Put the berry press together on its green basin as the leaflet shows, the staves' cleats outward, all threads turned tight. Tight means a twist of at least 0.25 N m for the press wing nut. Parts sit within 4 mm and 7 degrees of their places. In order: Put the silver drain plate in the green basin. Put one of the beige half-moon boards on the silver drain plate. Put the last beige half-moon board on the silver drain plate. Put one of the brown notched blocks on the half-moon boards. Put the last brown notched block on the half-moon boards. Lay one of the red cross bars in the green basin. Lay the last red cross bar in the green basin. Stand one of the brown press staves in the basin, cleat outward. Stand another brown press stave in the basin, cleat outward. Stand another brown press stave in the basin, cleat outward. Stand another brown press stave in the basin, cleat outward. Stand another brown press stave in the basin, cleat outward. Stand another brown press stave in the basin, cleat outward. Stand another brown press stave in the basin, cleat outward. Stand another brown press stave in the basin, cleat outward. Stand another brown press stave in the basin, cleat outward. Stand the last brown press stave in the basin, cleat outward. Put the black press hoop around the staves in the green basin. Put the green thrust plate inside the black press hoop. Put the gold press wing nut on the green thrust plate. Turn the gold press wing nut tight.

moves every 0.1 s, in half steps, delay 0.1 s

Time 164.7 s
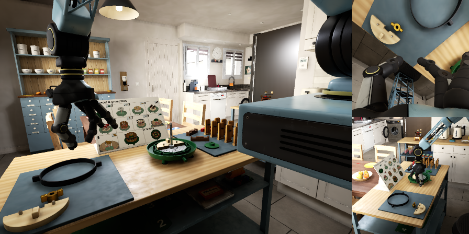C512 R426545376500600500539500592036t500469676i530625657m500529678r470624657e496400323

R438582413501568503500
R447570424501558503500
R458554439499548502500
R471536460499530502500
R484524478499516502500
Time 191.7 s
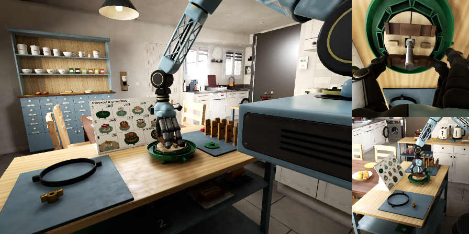C512 R487568454500600500547499411103t500434676i530594676m500560678r470603673e548408418

R503502504503502499500
R502506501501502498500
R500508500
hold
R500504500
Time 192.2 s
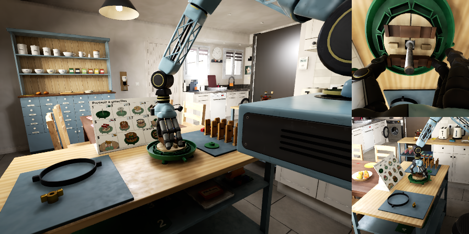C512 R487569455501600501545500411103t500434676i530594676m500560678r470603673e547408418

R500504500
R500506500
R500506500
R500508500
R500512500
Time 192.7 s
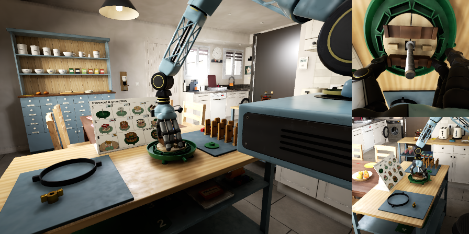C512 R487571455501600501545500411103t500434676i530594676m500560678r470603673e547409419

R500514500
hold
hold
Rt500529499m500457494r500504498
Rt500510501m500485500r500501499
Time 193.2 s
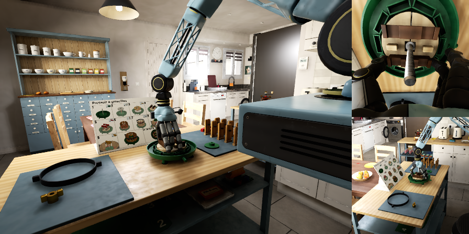C512 R487573455501600501545500411103t500434676i530594676m500560678r470603673e546410420

Rt500499500m500500501r500499500
R500500500m500501500r500499501
hold
Rt500500501m500500499
Rt500497500i500504498m500502500r500502499
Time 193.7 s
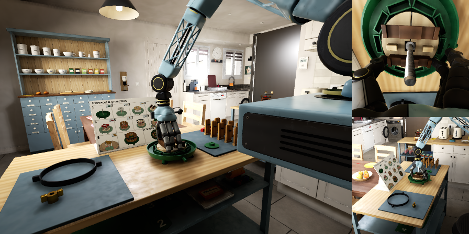C512 R487573455501600500545500411108t500432676i530594676m500563678r470604673e546410420

R502496501t500491500i500513494m500509500r500508495
R502484501t500487500i500517491m500516500r500514490
R503468504t500490500i500516490m500511500r500511492
R510454515500506500500t500495500i500516489m500505500r500506495
R520448531500512500500t500501500i500513490r500505496
